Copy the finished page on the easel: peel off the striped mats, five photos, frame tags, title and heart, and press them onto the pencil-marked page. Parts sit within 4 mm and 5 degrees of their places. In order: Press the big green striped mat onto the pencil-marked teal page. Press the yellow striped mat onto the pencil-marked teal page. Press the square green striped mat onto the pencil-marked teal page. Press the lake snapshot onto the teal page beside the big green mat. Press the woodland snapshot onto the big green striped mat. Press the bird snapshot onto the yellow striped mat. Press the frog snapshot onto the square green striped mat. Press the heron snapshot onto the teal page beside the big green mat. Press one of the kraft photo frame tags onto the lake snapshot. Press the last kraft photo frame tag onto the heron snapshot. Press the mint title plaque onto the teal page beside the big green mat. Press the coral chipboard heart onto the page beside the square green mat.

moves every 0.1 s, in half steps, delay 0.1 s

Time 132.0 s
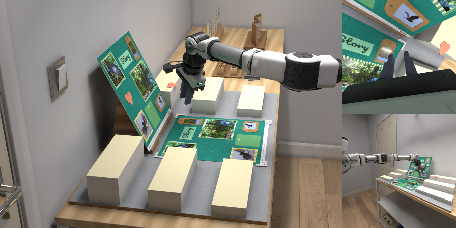C524 R500664650477592533450460577023e577614565

R497474547517466512500
R496474545514466515500
R494474546514466515500
R494474546514466515500e502468517
R496474545512466516500
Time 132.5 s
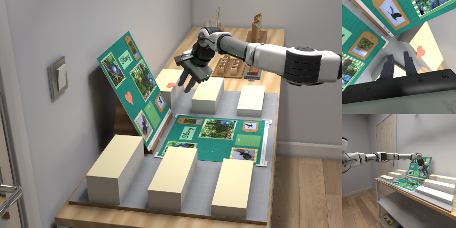C524 R499658661457583535436445554023e577609567

R496474542511466517500
R497478544511466517500
R496482542509466516500
R496490542508466517500
R496498539506466519500
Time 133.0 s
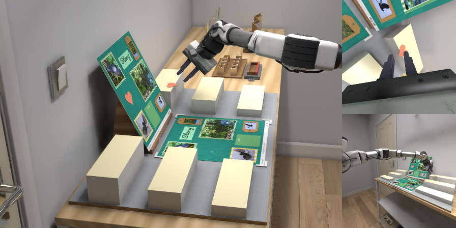C524 R498652672437573527433431529023e577603578

R497502532507472516500
R499504525505480512500
R498504513501488507500
R500502506
hold
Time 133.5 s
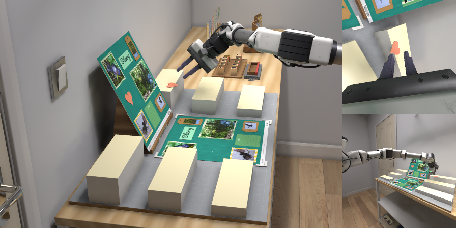C524 R498653679425565517437424514023e577604587

hold
hold
hold
R496520498503500509500
R492538500504498516500
R484552501505498520500
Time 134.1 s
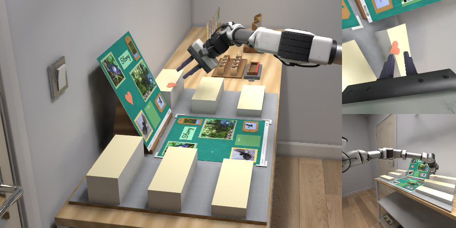C524 R497655678423562517440421513023e577606586

R480546505505500517500
R476536503502500511500
R476522503
R481504504
R490490504
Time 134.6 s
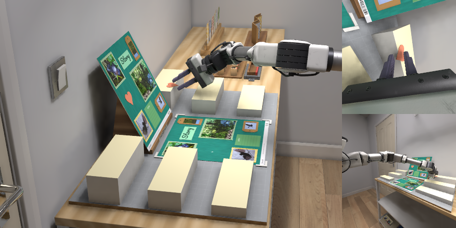C524 R492663679417553518448415511023e576612588

R497482503
R499480501
R500482500
R499488499
R499492499
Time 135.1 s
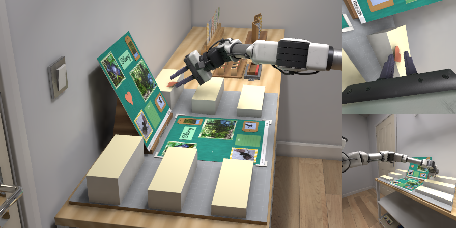C524 R491660680417553518448415511023e577611589

hold
hold
R500500500500500500476
hold
hold
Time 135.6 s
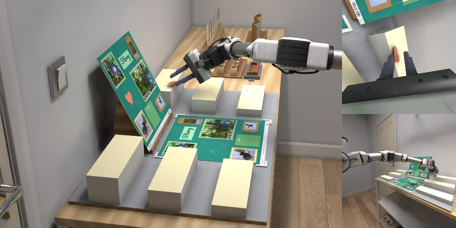C524 R491659680417553518448415511023e577610588

hold
hold
hold
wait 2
R508492473500500497500
R518484443499500496500
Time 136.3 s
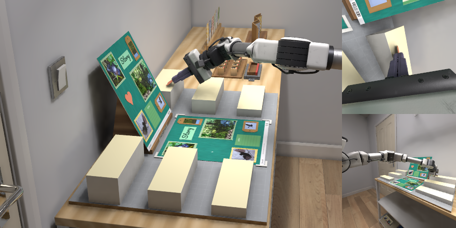C524 R491659680417553518448415511000e577610587

R524482412499500493500
R528488401500500492500
R529498393499500490500
R531508392497500491500
R531512392497500491500e526474405
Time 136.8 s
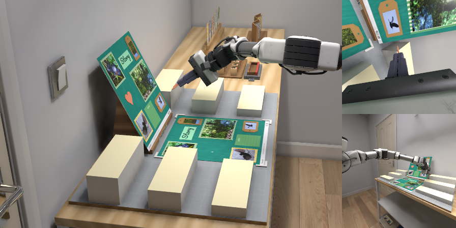C524 R498657657421559517442419512000e579603563

R531514392499500490500
R531516392498500489500
R531520392496500490500
R529522396497500491500
R528524401497500491500
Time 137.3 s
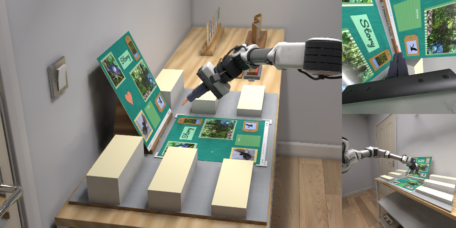C524 R505661630426565516436424514000e588598540

R527526403497500491500
R526530408497500491500e543492438
R526534410499500493500e543494444
R524536415499500493500
R524536415499500493500
